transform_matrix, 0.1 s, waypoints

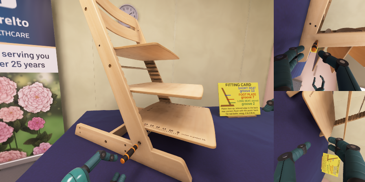R 492 -390 239, 83 25 -50, 47 15 87, 46, tips 0 -32 145, 12 31 147, -12 31 146. L 492 65 113, 86 -51 -6, 21 25 95, 38, tips 0 5 144, 12 -48 147, -12 -51 147. Base. Head 0 9. Camera 201 0 361, 99 0 -15, 0 -100 0
right matrix: -0.297 0.471 0.831 0.492 0.955 0.155 0.253 -0.390 -0.009 0.869 -0.495 0.239; gripper: 0.046; thumb: 0.000 -0.032 0.145; index: 0.012 0.031 0.147; middle: -0.012 0.031 0.146
left matrix: 0.469 0.213 0.857 0.492 0.822 0.248 -0.512 0.065 -0.322 0.945 -0.058 0.113; gripper: 0.038; thumb: 0.000 0.005 0.144; index: 0.012 -0.048 0.147; middle: -0.012 -0.051 0.147
base: 0.000 0.000 0.000
head: -0.002 0.150

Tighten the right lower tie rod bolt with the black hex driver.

right matrix: -0.295 0.473 0.830 0.493 0.956 0.155 0.251 -0.390 -0.010 0.867 -0.497 0.239; gripper: 0.047; thumb: 0.000 -0.031 0.145; index: 0.012 0.032 0.146; middle: -0.012 0.031 0.147
left matrix: 0.382 0.364 0.849 0.495 0.679 0.513 -0.525 0.070 -0.627 0.778 -0.051 0.109; thumb: 0.000 0.006 0.144
head: -0.006 0.148
